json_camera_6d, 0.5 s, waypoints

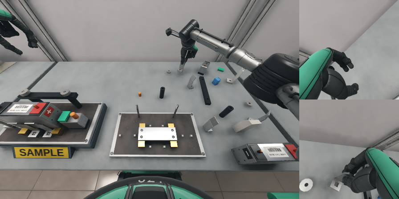R 212 -240 629, 0 62 78, 59 -63 50, 0, tips 15 37 124, 23 51 125, 6 51 125, -10 40 61, -21 40 55. L -436 -184 348, 0 62 79, -17 77 -61, 36, tips 15 -21 124, 24 -72 125, 7 -72 126, -10 -40 66, -22 -39 59. Base. Head 0 45. Camera 436, 0 -61 -79
{"right": {"position": [0.212, -0.240, 0.629], "rotation": [-0.810, -0.462, 0.362, 0.587, -0.634, 0.504], "gripper": 0.000, "thumb": [0.015, 0.037, 0.124], "index": [0.023, 0.051, 0.125], "middle": [0.006, 0.051, 0.125], "ring": [-0.010, 0.040, 0.061], "little": [-0.021, 0.040, 0.055]}, "left": {"position": [-0.436, -0.184, 0.348], "rotation": [0.985, 0.139, -0.106, -0.174, 0.774, -0.609], "gripper": 0.036, "thumb": [0.015, -0.021, 0.124], "index": [0.024, -0.072, 0.125], "middle": [0.007, -0.072, 0.126], "ring": [-0.010, -0.040, 0.066], "little": [-0.022, -0.039, 0.059]}, "base": [0.000, 0.000, 0.000], "head": [0.001, 0.780]}

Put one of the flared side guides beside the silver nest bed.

{"right": {"position": [0.211, -0.244, 0.622], "rotation": [-0.805, -0.467, 0.365, 0.593, -0.630, 0.501], "gripper": 0.000, "thumb": [0.017, 0.051, 0.119], "index": [0.022, 0.045, 0.123], "middle": [0.005, 0.046, 0.122], "ring": [-0.010, 0.041, 0.057], "little": [-0.021, 0.041, 0.052]}, "left": {"position": [-0.436, -0.184, 0.349], "rotation": [0.985, 0.139, -0.105, -0.174, 0.774, -0.609], "gripper": 0.036, "thumb": [0.016, -0.021, 0.124], "index": [0.024, -0.072, 0.125], "middle": [0.007, -0.073, 0.126], "ring": [-0.010, -0.040, 0.066], "little": [-0.021, -0.039, 0.059]}, "base": [0.000, 0.000, -0.001], "head": [0.010, 0.775]}
